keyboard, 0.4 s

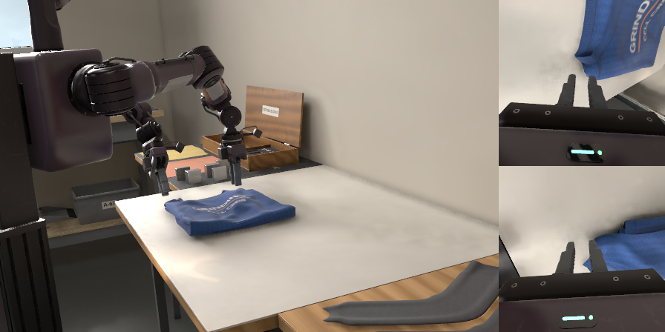R -77 454 1770, 2 100 -5, 39 -5 -92, 22. L -290 444 1687, 25 76 -60, 30 -65 -70, 19. Base. Camera 1307, -2 22 97, 100 8 0

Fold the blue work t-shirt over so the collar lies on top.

R> a3 r26 w10 i2 j1 L> a3 r25 w9 i6 j2
